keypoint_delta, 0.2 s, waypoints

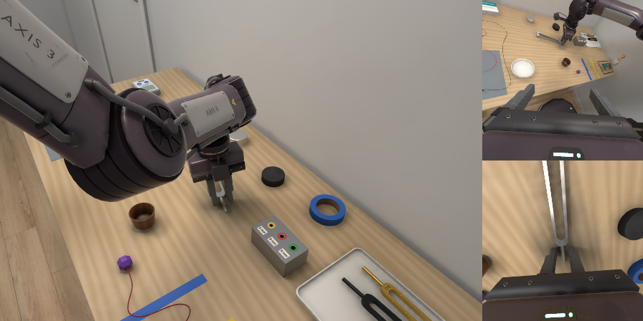R -36 550 547, 11 99 -10, 95 -8 31, 24. L -486 317 562, 75 64 -16, 15 -40 -91, 110. Camera 569, 1 63 78, 100 -1 0

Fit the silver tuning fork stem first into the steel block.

R500502501500500497500501498 L500500500500500500500500500
